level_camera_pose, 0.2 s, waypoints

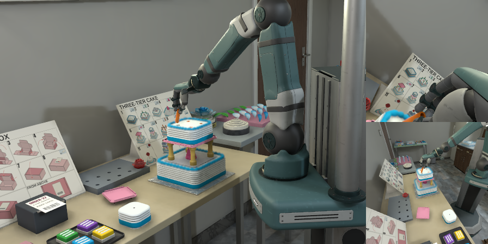R -32 365 1606, -19 93 30, -51 -36 78, 5, tips 16 35 125, 24 56 125, 6 55 126. Base. Camera 1413, -1 25 97, 100 5 0
R492591652481593530449464578005t500500500i500500500m500500500 B500500500

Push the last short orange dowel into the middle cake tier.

R492591652481594529449465579000t499505499i500498499m500497499
